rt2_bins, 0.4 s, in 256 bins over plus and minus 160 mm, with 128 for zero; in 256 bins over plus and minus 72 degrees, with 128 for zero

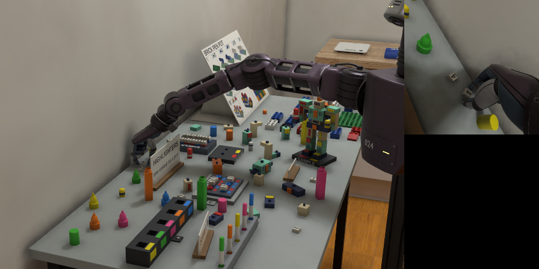R 519 -568 792, 0 0 -100, 94 -35 0, 12, tips 13 23 105, 12 58 105, 5 37 62, -8 34 55, -18 33 50. Base. Camera 1092 1074 1519, -40 -85 -35, -91 42 1

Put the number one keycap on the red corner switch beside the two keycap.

0 128 128 128 128 128 128 251 128 133 128 129 123 128 128 128 128 128 128 128 128 128 128 128 128 128
